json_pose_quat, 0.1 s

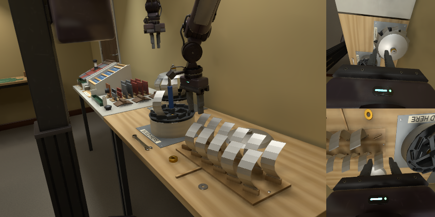R 369 -191 917, 5 2 -100, -3 100 2, 48. L 496 358 1132, 0 0 -100, 100 0 0, 22. Base. Camera -114 -897 1183, 42 86 -29, 88 -46 -8
{"right": {"position": [0.369, -0.191, 0.917], "rotation": [0.025, -0.015, 1.000, 0.011], "gripper": 0.048}, "left": {"position": [0.496, 0.358, 1.132], "rotation": [0.000, -0.708, -0.706, 0.003], "gripper": 0.022}, "base": [0.000, 0.000, 0.000]}

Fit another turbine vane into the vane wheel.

{"right": {"position": [0.374, -0.200, 0.911], "rotation": [0.028, -0.001, 1.000, 0.010]}, "left": {"position": [0.496, 0.357, 1.132], "rotation": [0.001, -0.708, -0.706, 0.003]}}
